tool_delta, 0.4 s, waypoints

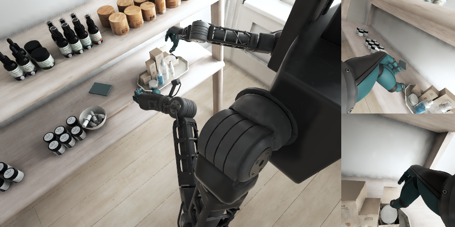R -52 685 862, -47 88 8, -30 -25 92, 36, tips 15 12 125, 15 82 125, 6 43 74, -10 40 66. L -136 647 540, -18 50 85, 98 0 21, 36, tips 15 -21 125, 24 -72 125, 6 -72 125, -10 -40 66. Base. Camera 1258, -5 83 55, 100 6 0

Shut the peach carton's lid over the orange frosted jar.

R510529506492485482499t500500500i500500500m500500500 L500500500500500500499t500500500i500500500m500500500r500500500 B500500500
